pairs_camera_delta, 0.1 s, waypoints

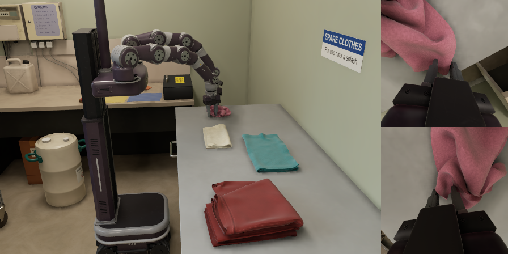R 133 -77 2051, 7 92 40, 96 -18 23, 32. L 156 -138 2203, 4 94 35, -70 -22 67, 33. Base. Camera 1534, -2 -92 -38

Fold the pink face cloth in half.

R: position x=+1 y=+5 z=+1 rotation rx=-0.5 ry=+0.1 rz=+0.6 grip=-8 | L: position x=+2 y=+5 z=-1 rotation rx=+0.1 ry=+0.0 rz=+0.1 grip=-8 | base forward=+0 left=+0 turn_left=+0.0
